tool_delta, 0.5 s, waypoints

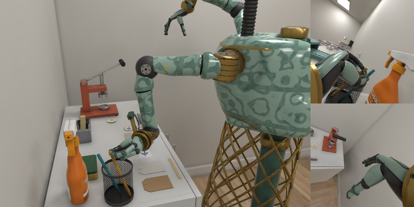R 95 106 1206, 0 100 0, -86 0 50, 81, tips 13 -10 103, 18 89 104, 3 90 105. L -118 358 544, -84 12 -53, -48 28 83, 0, tips 15 -30 91, 16 -43 90, 6 -38 53. Camera 482, 0 36 93, 100 0 0

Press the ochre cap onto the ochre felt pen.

R500500500500500500500 L496518512498490515501t500485490i503512491m500500501
